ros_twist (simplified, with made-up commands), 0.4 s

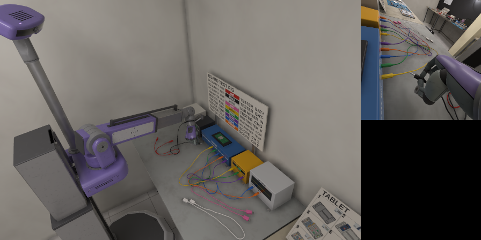R 644 13 67, 20 -21 -96, -74 -67 -1, 0, tips 17 37 104, 19 56 103, 7 32 71, -8 28 66, -17 31 57. Base. Camera 27 -977 1098, 38 73 -57, 84 -53 -12

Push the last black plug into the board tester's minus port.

twist: {linear: {x: 0.025, y: -0.014, z: 0.002}, angular: {x: 0.01, y: 0.02, z: 1.14}}
gripper: {position: 0.000}
thumb: {thumb_x: 0.000, thumb_y: 0.000, thumb_z: 0.000}
index: {index_x: 0.000, index_y: 0.000, index_z: 0.000}
middle: {middle_x: 0.000, middle_y: 0.001, middle_z: -0.003}
ring: {ring_x: 0.000, ring_y: 0.003, ring_z: -0.003}
little: {little_x: 0.000, little_y: 0.000, little_z: 0.000}
cmd_vel: {linear: {x: 0.000, y: 0.000}, angular: {z: 0.000}}
